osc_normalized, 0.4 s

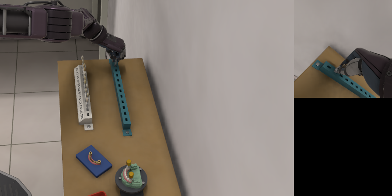R 609 43 59, 11 -3 -99, 96 -25 11, 0, tips 13 32 106, 14 46 106, 5 37 62, -8 34 55, -18 33 50. Base. Camera 215 -922 908, 35 62 -70, 92 -38 12

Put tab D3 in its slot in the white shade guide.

[-0.046, -0.024, 0.236, 0.001, 0.001, -0.006, 1.00, 0.004, 0.047, -0.025, 0.008, -0.041, -0.016, 0.000, 0.000, -0.026, 0.000, 0.000, -0.012, 0.007, -0.003, -0.015, 0.000, 0.000, 0.000]
